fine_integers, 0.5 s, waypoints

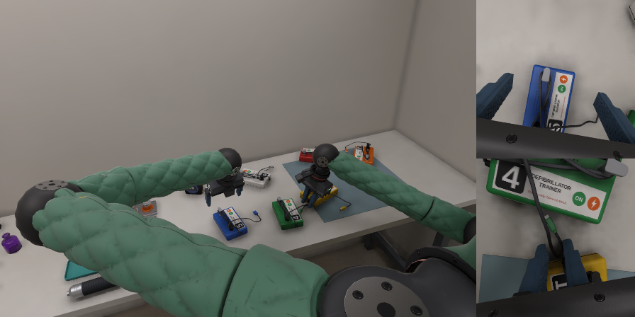R 788 -26 31, 10 23 -97, 90 40 19, 20. L 828 275 114, 38 6 -92, 15 -99 0, 102. Camera -66 406 845, 82 -18 -54, -26 -96 -8
78787,-2574,3105,-16559,-25950,-3966,1977,82782,27454,11376,-30418,-2348,-6100,10244

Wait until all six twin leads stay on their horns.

78888,-2361,2356,-16576,-25935,-4009,0,82743,27456,11414,-30420,-2342,-6111,10244
